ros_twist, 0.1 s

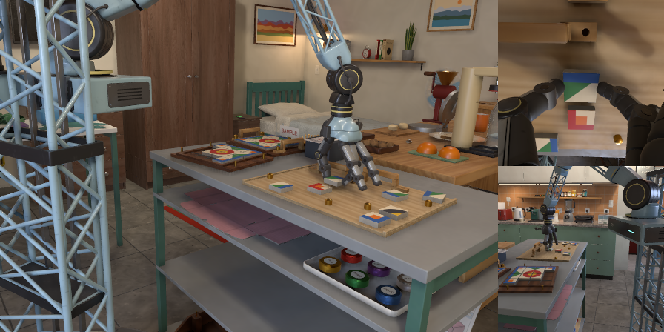R 479 -543 42, 1 0 -100, -35 -94 0, 45, tips 0 -36 176, 30 116 164, 0 33 178, -30 112 167. Camera -655 -899 373, 84 48 -26, 50 -86 3

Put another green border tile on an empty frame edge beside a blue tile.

twist: {linear: {x: 0.024, y: 0.089, z: 0.076}, angular: {x: -0.08, y: 0.04, z: 0.32}}
gripper: {position: 0.030}
thumb: {thumb_x: 0.000, thumb_y: 0.000, thumb_z: 0.000}
index: {index_x: 0.000, index_y: -0.024, index_z: 0.007}
middle: {middle_x: 0.000, middle_y: 0.000, middle_z: 0.000}
ring: {ring_x: 0.000, ring_y: 0.000, ring_z: 0.000}
